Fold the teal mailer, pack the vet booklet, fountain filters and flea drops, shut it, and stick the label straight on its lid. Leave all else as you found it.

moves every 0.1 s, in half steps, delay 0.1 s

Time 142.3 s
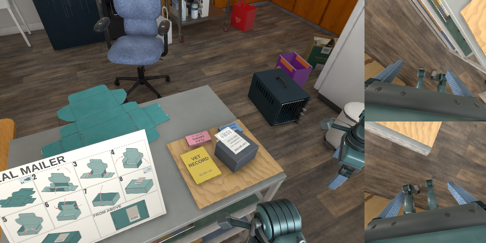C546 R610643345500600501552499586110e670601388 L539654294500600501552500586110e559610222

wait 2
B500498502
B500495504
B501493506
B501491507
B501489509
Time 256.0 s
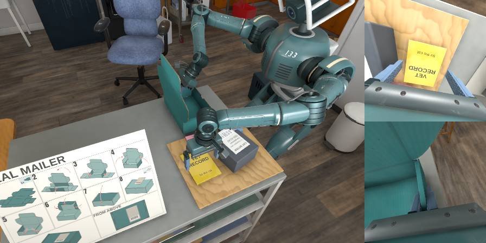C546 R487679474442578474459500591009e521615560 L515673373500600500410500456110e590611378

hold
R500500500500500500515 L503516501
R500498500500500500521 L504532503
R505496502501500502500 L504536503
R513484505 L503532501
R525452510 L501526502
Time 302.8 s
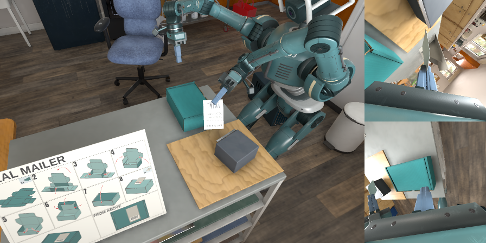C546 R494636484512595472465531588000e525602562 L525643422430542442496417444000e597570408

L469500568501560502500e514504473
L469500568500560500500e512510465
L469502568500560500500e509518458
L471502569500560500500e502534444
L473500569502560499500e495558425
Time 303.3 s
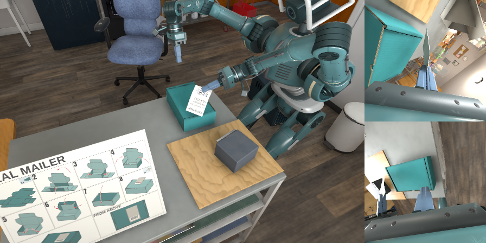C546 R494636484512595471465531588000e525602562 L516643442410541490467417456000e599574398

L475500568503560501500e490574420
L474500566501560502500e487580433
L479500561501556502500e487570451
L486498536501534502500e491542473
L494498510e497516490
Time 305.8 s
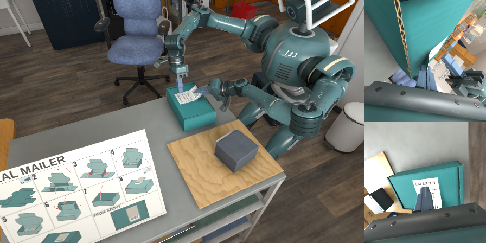C546 R496659457512595472465531588000e519609542 L514663462418542539448417479000e591621376

R500522491
R499540485
R499540489
R499530498
R500520500
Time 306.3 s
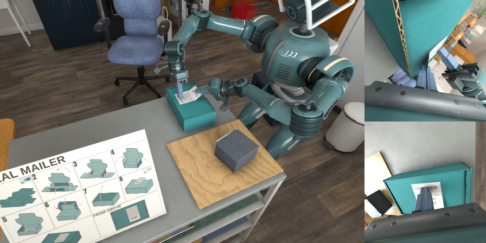C546 R496665455512595471465531588000e518612540 L514663462418542539448417479000e591621376

hold
hold
L500500500500500500510
L500498500
L500494500
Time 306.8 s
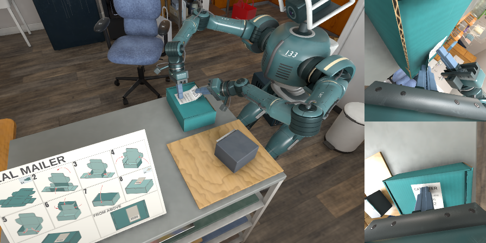C546 R496665455511595471465531588000e518612540 L514663462418541539449417479005e591621376

hold
hold
hold
hold
hold
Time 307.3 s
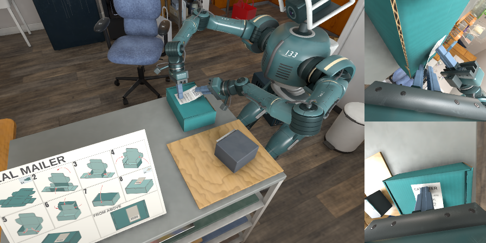C546 R496665455511595471465531588000e518612540 L514662462418541539448417479010e591620376

hold
hold
L497502499
hold
L497502499
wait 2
R500518500 L512490506
R500516500 L527478509502500499510
L530468499
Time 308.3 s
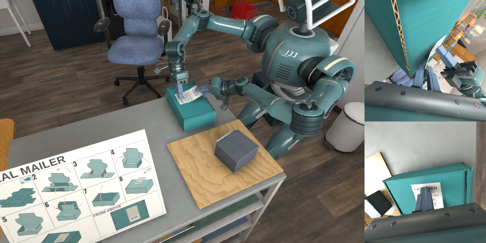C546 R496665455511595471465531588000e518612540 L516660463418541539448417479010e591619375

L527462482500500500530
L524456462e548458475
R500514500 L520456441e567454468
R503500501 L519464424
R511488504 L519474411
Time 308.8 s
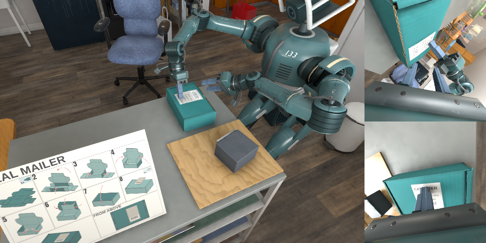C546 R496665455512595471465531588000e518612540 L523649453418541539449417479040e607609367

R533488513e505482524 L522476407
R550494520e507482537 L521476414
R539512517 L511486450
R517528507 L501496484
R504522503
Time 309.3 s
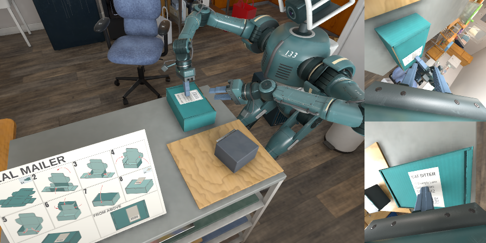C546 R504665458511595471465531588000e519610546 L528644434418541539448417479040e626605361

R501514502
hold
R501512502
R504498503
R512484506
R534484515500500500500
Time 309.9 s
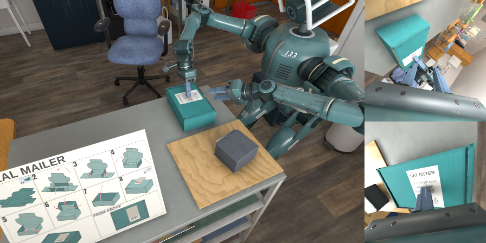C546 R506664459512595472465531588000e519609547 L527644434418541539448417479040e625605361

R550494520
R538514515
R516530506
R505524502
hold
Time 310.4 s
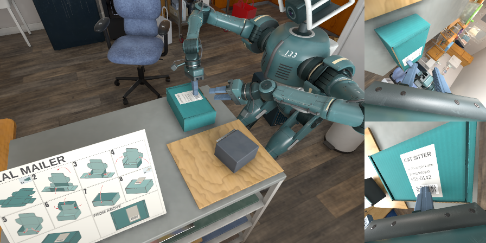C546 R513666462511595471465531588000e520610552 L528644434418541539448417479040e625605361

hold
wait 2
R503482501501498497540e503486496
R500450504
R493430517500500500500
R488434539
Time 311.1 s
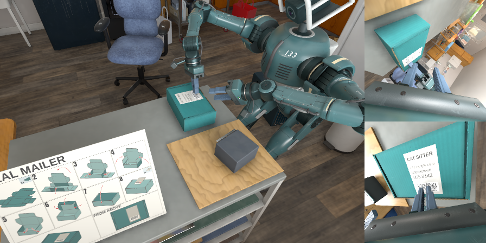C546 R513659463512595471464531588016e521606553 L527644434418541539448417479040e625605361

R479442568
R474448588
R471450596e528496571
R475454590e530492561
R484472554e517498536
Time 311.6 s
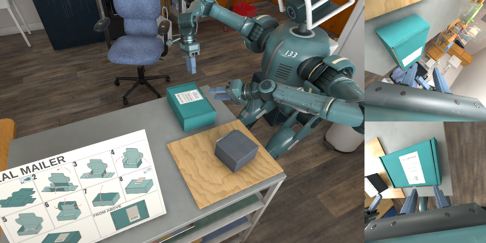C546 R507642486512595471464531588040e528604571 L527644434418541539448417479040e625605361

R495492518
hold
hold
R500500500
hold
